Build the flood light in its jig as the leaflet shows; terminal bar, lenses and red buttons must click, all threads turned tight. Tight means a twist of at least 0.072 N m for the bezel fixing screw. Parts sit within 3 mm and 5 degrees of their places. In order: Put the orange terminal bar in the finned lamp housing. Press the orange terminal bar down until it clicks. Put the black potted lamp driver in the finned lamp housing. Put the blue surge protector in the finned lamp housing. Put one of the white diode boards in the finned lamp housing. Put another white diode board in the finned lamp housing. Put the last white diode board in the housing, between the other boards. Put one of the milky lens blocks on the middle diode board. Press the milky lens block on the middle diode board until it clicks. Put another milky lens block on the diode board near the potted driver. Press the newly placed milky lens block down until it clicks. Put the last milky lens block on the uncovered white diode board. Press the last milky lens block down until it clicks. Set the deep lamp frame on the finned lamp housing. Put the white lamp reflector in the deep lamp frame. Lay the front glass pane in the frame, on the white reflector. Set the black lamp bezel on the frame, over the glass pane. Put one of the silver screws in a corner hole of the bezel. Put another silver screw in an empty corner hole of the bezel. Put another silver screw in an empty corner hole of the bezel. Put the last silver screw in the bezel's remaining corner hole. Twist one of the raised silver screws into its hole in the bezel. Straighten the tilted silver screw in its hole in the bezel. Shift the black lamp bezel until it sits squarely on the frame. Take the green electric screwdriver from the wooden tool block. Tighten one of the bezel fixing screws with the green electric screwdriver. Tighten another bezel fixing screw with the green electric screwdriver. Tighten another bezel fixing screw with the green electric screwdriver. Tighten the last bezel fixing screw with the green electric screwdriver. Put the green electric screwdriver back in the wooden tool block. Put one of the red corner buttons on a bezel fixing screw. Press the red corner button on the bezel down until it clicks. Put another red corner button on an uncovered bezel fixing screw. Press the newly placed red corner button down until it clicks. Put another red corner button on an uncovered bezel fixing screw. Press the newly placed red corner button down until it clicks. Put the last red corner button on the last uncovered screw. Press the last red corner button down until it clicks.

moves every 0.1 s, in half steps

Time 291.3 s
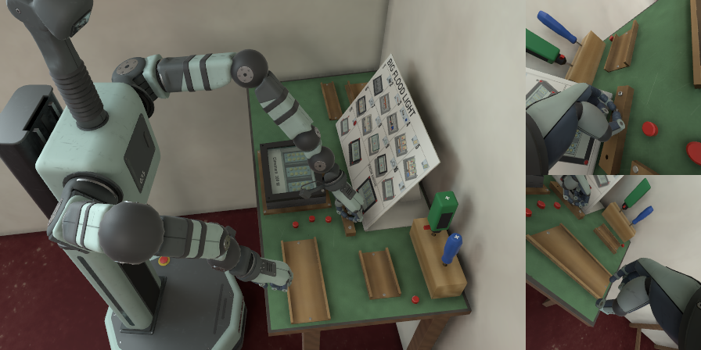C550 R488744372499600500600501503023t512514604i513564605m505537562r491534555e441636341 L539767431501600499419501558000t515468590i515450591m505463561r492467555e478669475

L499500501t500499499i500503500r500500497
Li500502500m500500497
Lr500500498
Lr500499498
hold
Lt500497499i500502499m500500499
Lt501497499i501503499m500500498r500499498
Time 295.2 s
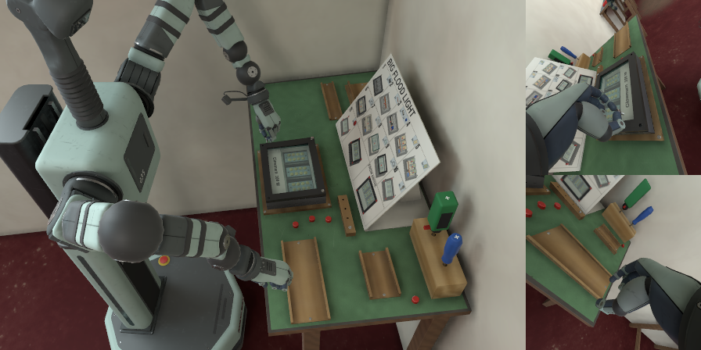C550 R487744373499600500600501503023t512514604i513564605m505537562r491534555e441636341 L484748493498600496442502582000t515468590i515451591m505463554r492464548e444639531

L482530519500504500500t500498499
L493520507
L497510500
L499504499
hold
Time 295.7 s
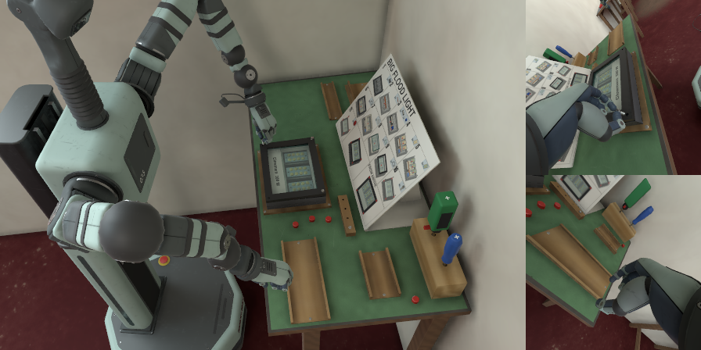C550 R488744372499600500600501503023t512514604i513564605m505537562r491534555e441636341 L482753496497600496444502583000t515468591i515451591m505463556r492465550e445643533

hold
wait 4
L497498497
Lm500500501r500500501
hold
hold
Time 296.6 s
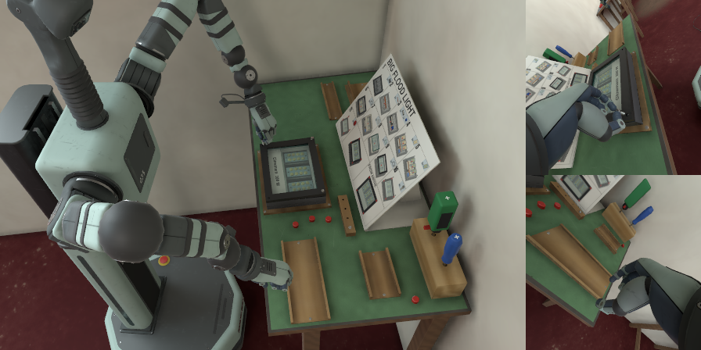C550 R488744372499600500600501503023t512514604i513564605m505537562r491534555e441636341 L482753495497600496444502583000t515468591i515451591m505463557r492465551e446643533

L494500500501500501500t500497499
L492500499m500500499r500500499
L493500498503500500500
hold
hold
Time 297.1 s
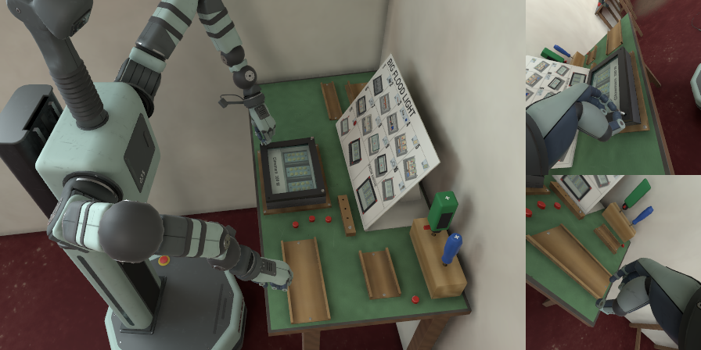C550 R488744372499600500600501503023t512514604i513564605m505537562r491534555e441636341 L481753495497600498444500583000t515468591i515451591m505463556r492465550e446642532

hold
hold
L497498500503500503500m500500501
L499496501505500506500r500500501
hold
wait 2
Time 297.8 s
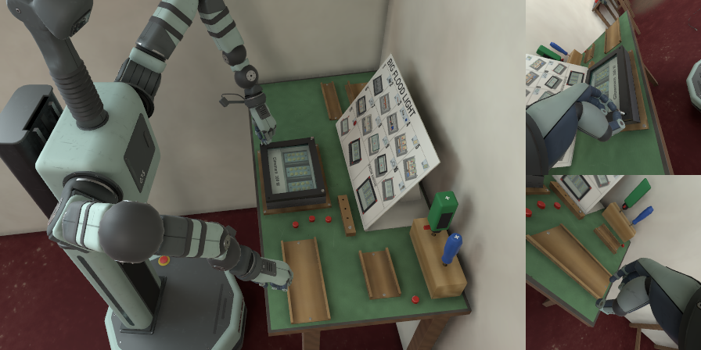C550 R488744372499600500600501503023t512514604i513564605m505537562r491534555e441636341 L481753496494600500444497583000t515468591i515451591m505464557r492465551e447641531

hold
hold
L497502500501502501500
hold
L499504499
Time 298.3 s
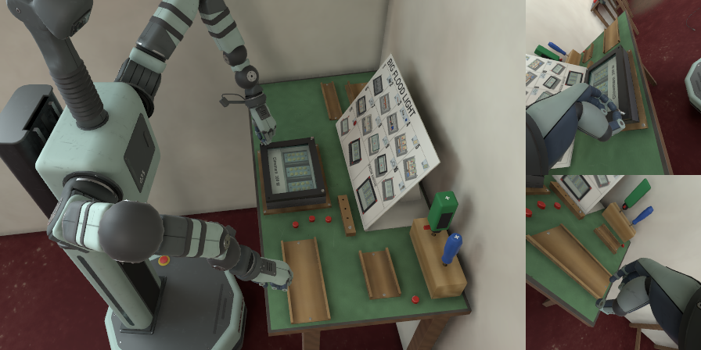C550 R488744372499600500600501503023t512514604i513564605m505537562r491534555e441636341 L481753496493600501444496583000t515468591i515451591m505464557r492465551e447641530

hold
L499502501
L499502501
L497504500
hold
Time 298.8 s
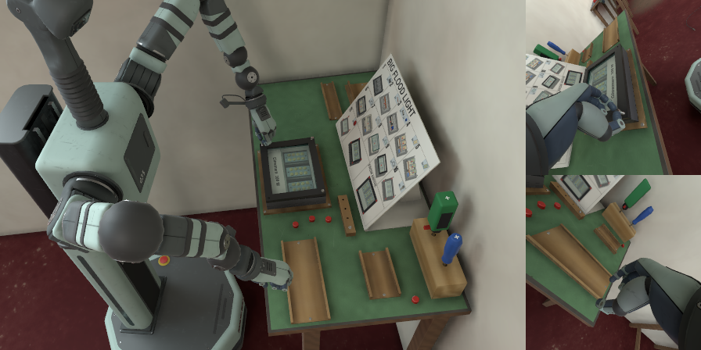C550 R488744372499600500600501503023t512514604i513564605m505537562r491534555e441636341 L481754496493600501444496583000t515468591i515451591m505464557r492465551e448642530

L499500499
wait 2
L497500500
L497502500
L499504499
L499504499
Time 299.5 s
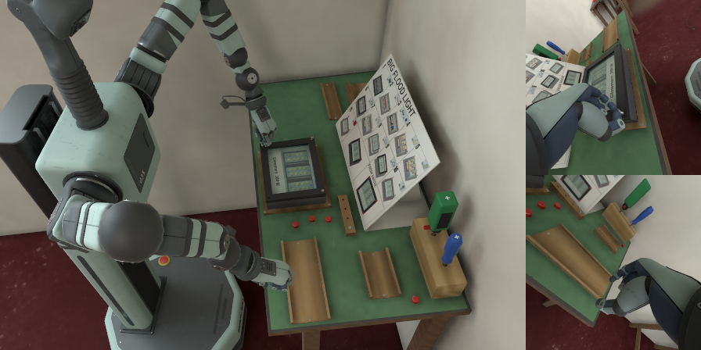C550 R488744372499600500600501503023t512514604i513564605m505537562r491534555e441636341 L481755496493600501444496583000t515468591i515451591m505464557r492465551e448643531

hold
L497502500
hold
hold
hold
L499498499t500499499i500501500
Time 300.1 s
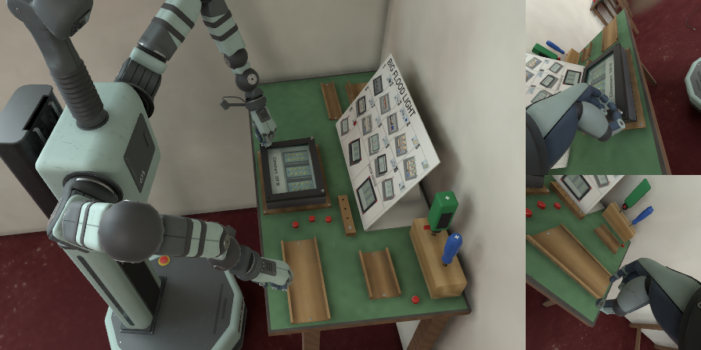C550 R488744372499600500600501503023t512514604i513564605m505537562r491534555e441636341 L481756496494600501444496583000t515468591i515451591m505464557r492465551e449643531

Lt500500499i500501500
L499496499t500501500i500499500
hold
Lt500503501i500498500
Lt500507500i499495500m500500502r500501502
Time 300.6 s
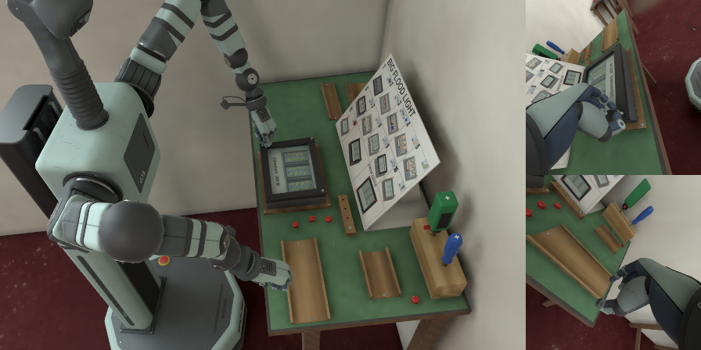C550 R488744372499600500600501503023t512514604i513564605m505537562r491534555e441636341 L481755496493600501444496583000t515468591i515450591m505463557r492465551e449643531

Lt499507500i499495500m500501503r500501503
Lm500500504r500501504
Lt500503500m500500504
hold
hold
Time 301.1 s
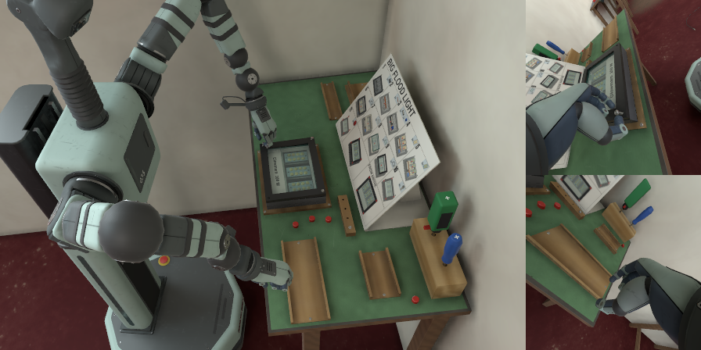C550 R488744372499600500600501503023t512514604i513564605m505537562r491534555e441636341 L481755496493600501444496583009t515476591i514445592m505464562r492466555e449643531

L497498500
L497496500
L497494500
L500490500
L500484500
L506482489
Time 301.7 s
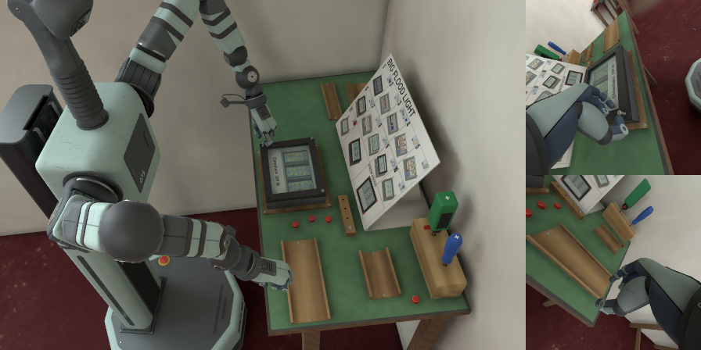C550 R488744372499600500600501503023t512514604i513564605m505537562r491534555e441636341 L481753496494600501444496583009t515476591i514445592m505464562r492466555e448641530

L519484470
L536488450500500497500
L551488434
L560490423
L563490417499500499500
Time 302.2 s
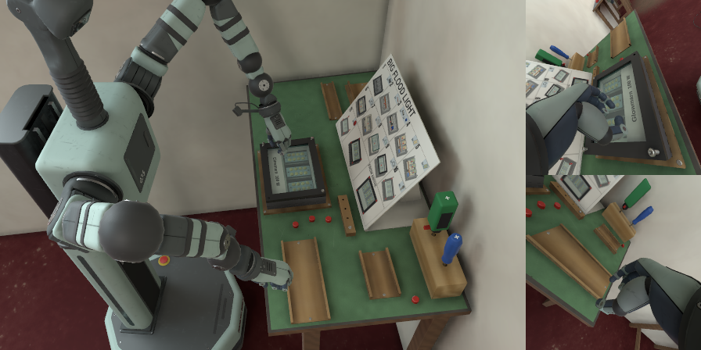C550 R488744372499600500600501503023t512514604i513564605m505537562r491534555e441636341 L492750483495600501444496583009t515476591i514445592m505464562r492466555e455640522

L563492417
L563492417499498496500
L563494417
L563498417
L563502417500500497500
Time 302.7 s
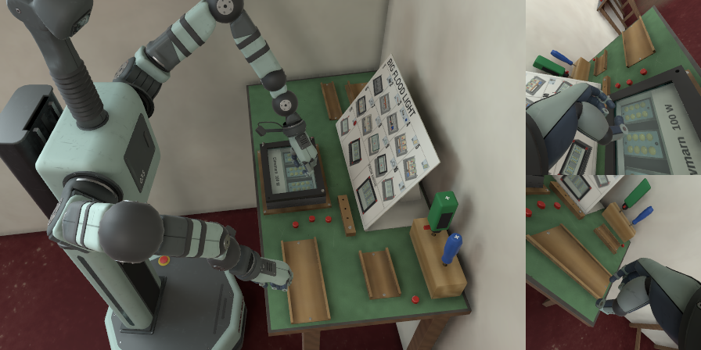C550 R488744372499600500600501503023t512514604i513564605m505537562r491534555e441636341 L509749461496600500443498582009t515476591i514445592m505464562r492466555e466643506

L563508420499500496500
L563512420499500496500
L563514420
L562516419499500496500
L562518419
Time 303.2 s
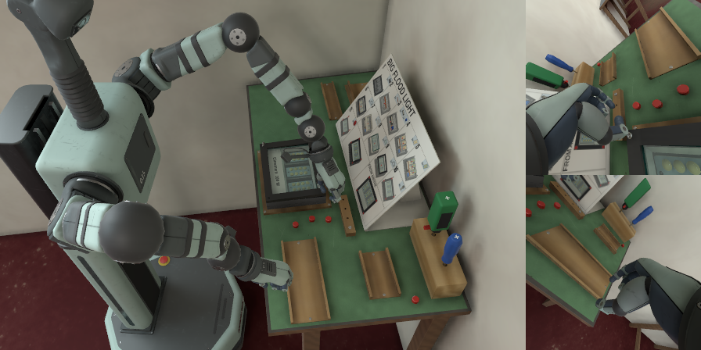C550 R488744372499600500600501503023t512514604i513564605m505537562r491534555e441636341 L528753438499600500443500582009t515476591i514445592m505464562r492466555e474653489

L560520423
L557524428500500497500
L545528442
L529530461499500496500
L515526481
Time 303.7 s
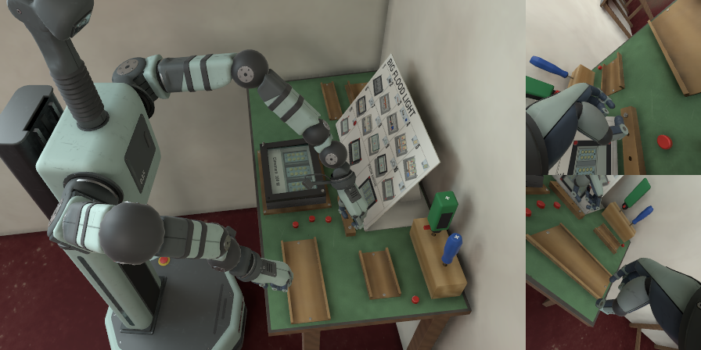C550 R488744372499600500600501503023t512514604i513564605m505537562r491534555e441636341 L540760422500600500443501582009t515476591i514445592m505464562r492466555e478669475

L504520496
L499512501
hold
hold
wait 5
L498498504
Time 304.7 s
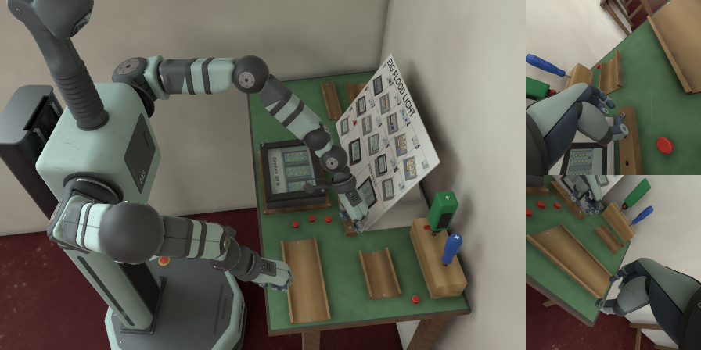C550 R488744372499600500600501503023t512514604i513564605m505537562r491534555e441636341 L540762422501600499443501582009t515476591i514445592m505464562r492466555e478672474

hold
hold
L497498503
hold
L497500503
L497506503
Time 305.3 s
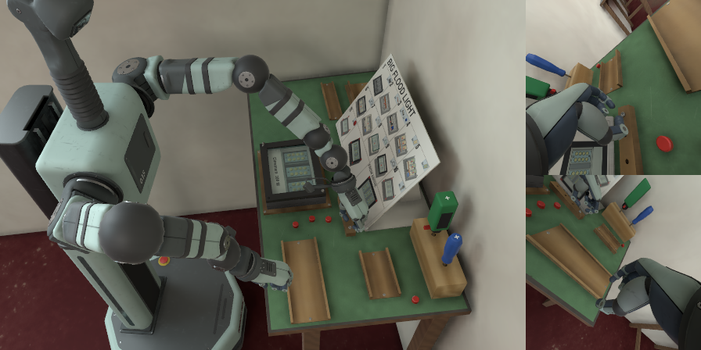C550 R488744372499600500600501503023t512514604i513564605m505537562r491534555e441636341 L540763423501600499443501582009t515476591i514445592m505464562r492466555e478672474

L497512503501498501500
L499514501
L497514500
L499510501
L497508503
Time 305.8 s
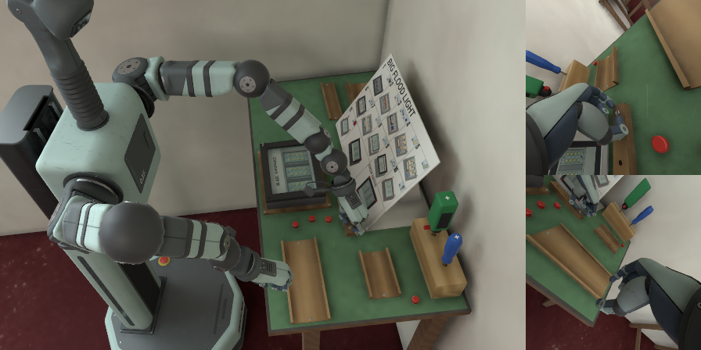C550 R488744372499600500600501503023t512514604i513564605m505537562r491534555e441636341 L540766423500600500443500582009t515476591i514445592m505464562r492466555e479675473

L497504503
L497502503
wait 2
Lt500496500i501503500
Lt500495500i501504501
hold
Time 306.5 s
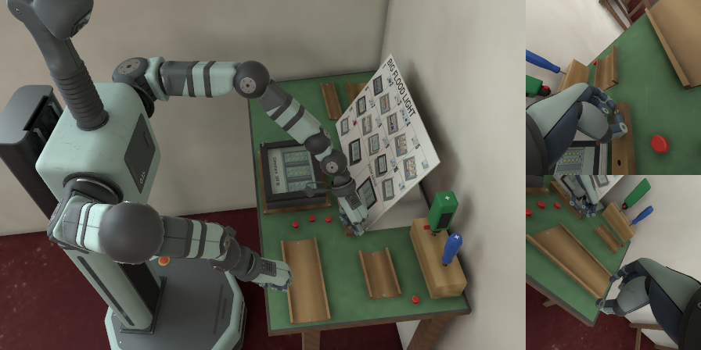C550 R488744372499600500600501503023t512514604i513564605m505537562r491534555e441636341 L540767423500600500443500582005t515472591i515446592m505464562r492466555e479676473

L496502501i500505500
L496502501i500506500
hold
Lt500498500i501506500
Lt500497500i501506499
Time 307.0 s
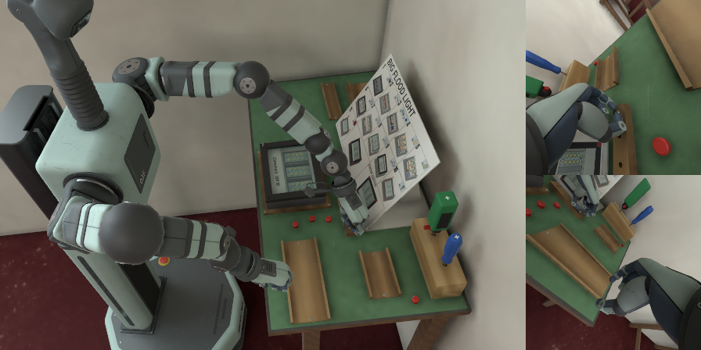C550 R488744372499600500600501503023t512514604i513564605m505537562r491534555e441636341 L541766422501600500443501582001t515470591i515449593m505464562r492466555e479676473

Li501507499
Lt500502500
Lt500500499i500502499
Lt500497498i500503498m500500498r500500499
Lt501495498i501503498m500500497r500500497
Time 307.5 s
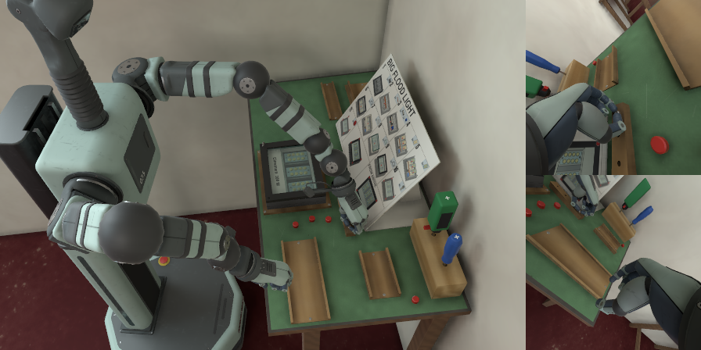C550 R487744372499600500600501503023t512514604i513564605m505537562r491534555e441636341 L540767422500600500443500582000t515470590i515453592m505464561r492466555e479676473

hold
Lm500500497
Lt500497499m500500497r500500498
Lr500500498
L497500503m500500497r500500498
L497496503
